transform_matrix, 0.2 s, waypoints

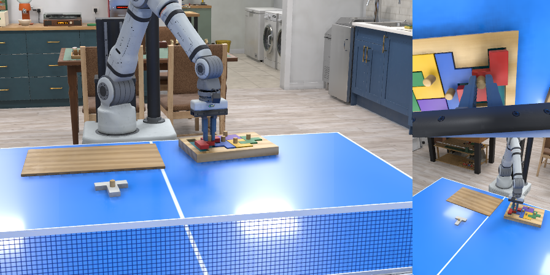R 455 286 81, 0 1 -100, 18 -98 -1, 13. Camera 2318 -30 581, -95 16 -26, 16 99 0
matrix: 0.984 0.177 -0.005 0.455 0.178 -0.984 0.006 0.286 -0.003 -0.007 -1.000 0.081; gripper: 0.013

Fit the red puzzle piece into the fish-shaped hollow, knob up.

matrix: 0.984 0.178 -0.005 0.455 0.178 -0.984 0.006 0.286 -0.004 -0.007 -1.000 0.075; gripper: 0.000
